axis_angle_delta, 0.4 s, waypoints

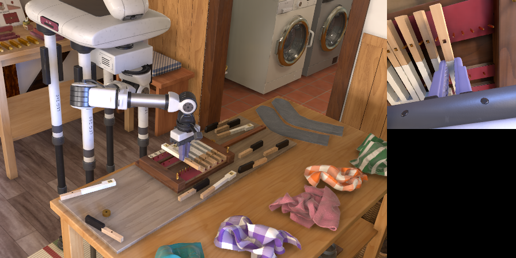R 614 -66 79, 1 0 -100, 0 -100 0, 11. Base. Camera 1625 -1131 1043, -58 64 -50, 71 70 7

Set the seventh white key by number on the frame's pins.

position: 0.0 0.0 -1.4; gripper: 0.8
base: 0.0 0.0 0.0
